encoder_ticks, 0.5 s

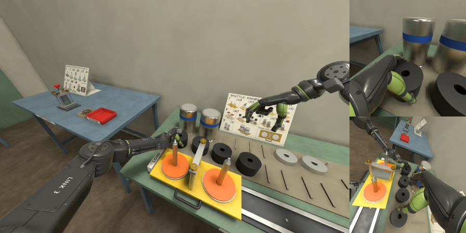R joints 99 67 -76 82 120 -86 -26, 470 -336 343, -17 16 -97, 64 77 1, 71, tips 16 4 125, 23 89 126, 7 90 126, -10 40 66, -22 39 60. L joints 74 9 -107 55 15 -21 131, 685 -46 55, 25 -61 -75, -97 -19 -17, 96, tips 5 12 122, 22 -111 120, 4 -110 122, -15 -106 120, -37 -92 107. Torso joints 401. Base. Head 0 34. Camera 112 -2 622, 82 0 -57, 0 -100 0
3173,2815,1180,2980,3419,1071,1757,71,16,4,125,23,89,126,7,90,126,-10,40,66,-22,39,60,2888,2154,830,2673,2218,1811,3538,96,5,12,122,22,-111,120,4,-110,122,-15,-106,120,-37,-92,107,401,0,0,2048,2049,2439

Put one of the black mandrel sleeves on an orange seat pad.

3175,2817,1181,2984,3419,1070,1760,71,16,4,125,23,89,126,7,90,126,-10,40,66,-21,39,59,2972,2176,774,2749,2301,1786,3542,90,5,3,124,22,-102,123,4,-103,123,-15,-98,122,-38,-84,109,400,0,0,2048,2050,2439
